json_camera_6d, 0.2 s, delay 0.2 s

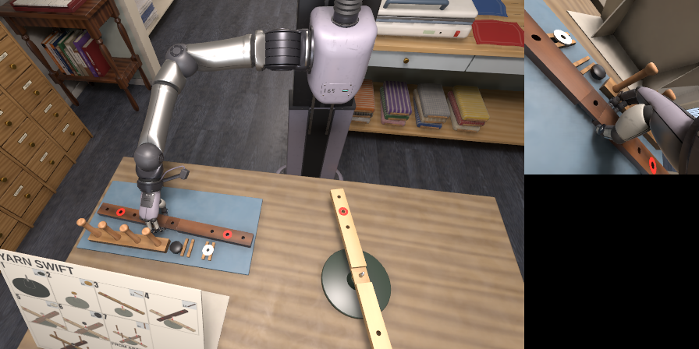R -287 135 809, 6 56 82, -20 82 -54, 29, tips 12 19 104, 19 61 105, 3 60 105, -9 34 48. Base. Camera 756, -5 -56 -83
{"arm": {"position": [-0.287, 0.135, 0.809], "rotation": [0.977, 0.134, -0.163, -0.202, 0.816, -0.542], "gripper": 0.029, "thumb": [0.012, 0.019, 0.104], "index": [0.019, 0.061, 0.105], "middle": [0.003, 0.060, 0.105], "ring": [-0.009, 0.034, 0.048]}, "base": [0.000, 0.000, 0.000]}

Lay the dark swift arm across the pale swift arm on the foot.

{"arm": {"position": [-0.290, 0.095, 0.747], "rotation": [0.966, 0.078, -0.245, -0.203, 0.816, -0.541], "gripper": 0.015, "thumb": [0.016, 0.060, 0.084], "index": [0.017, 0.038, 0.097], "middle": [0.004, 0.039, 0.096], "ring": [-0.009, 0.036, 0.046]}, "base": [0.000, 0.000, 0.000]}
